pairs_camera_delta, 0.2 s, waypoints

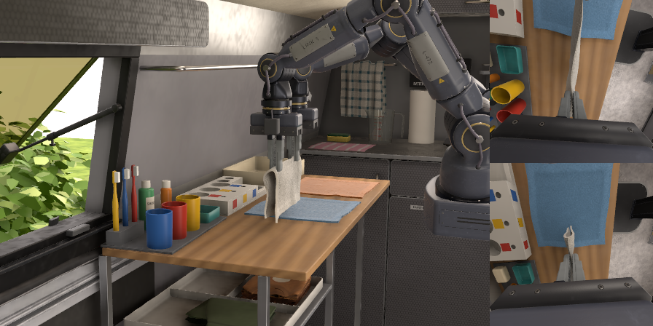R 123 -18 1678, 0 99 17, 95 5 -32, 4. L 71 7 1529, 0 99 16, 95 5 -32, 4. Base. Camera 1239, 0 -99 -16

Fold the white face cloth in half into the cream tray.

R: position x=+1 y=+0 z=+0 rotation rx=-0.3 ry=+0.1 rz=-0.1 grip=-4 | L: position x=+0 y=+0 z=+1 rotation rx=-0.3 ry=+0.0 rz=+0.3 grip=-2 | base forward=+4 left=-58 turn_left=+0.7
